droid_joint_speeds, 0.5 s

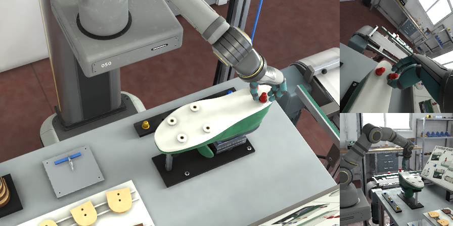R joints 12 31 35 87 17 46 -65, 514 212 206, 0 -2 -100, 31 95 -1, 22, tips 12 22 104, 20 57 106, 5 56 105. Torso joints 570. Base. Camera 1104 -370 1223, -51 29 -81, 44 90 5

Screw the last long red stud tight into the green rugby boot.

[-0.34, 0.73, 0.11, -1.18, -0.41, 1.27, -0.93, 0.72, 0.000, 0.000, 0.000, 0.000, 0.000, 0.000, 0.000, 0.000, 0.000, 0.000, 0.000, 0.000, 0.000]
